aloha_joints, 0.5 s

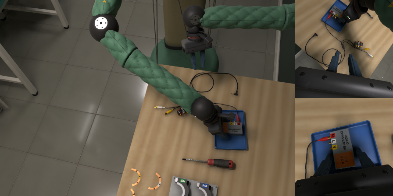R joints 68 13 -92 67 -87 51 -42, 870 164 22, 0 50 -87, 100 0 0, 68. L joints 60 35 -80 125 -145 101 102, 655 53 180, 49 12 -87, 33 -94 6, 26. Torso joints 845. Camera 1416 -23 1264, -49 -11 -87, -5 99 -9
[1.053, 0.607, -1.404, 2.179, -2.533, 1.767, 1.775, 0.23, 1.193, 0.223, -1.608, 1.173, -1.520, 0.894, -0.738, 0.61, 0.845]

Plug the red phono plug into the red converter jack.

[1.053, 0.607, -1.404, 2.180, -2.533, 1.767, 1.776, 0.23, 1.254, 0.272, -1.593, 1.269, -1.514, 0.940, -0.678, 0.61, 0.845]
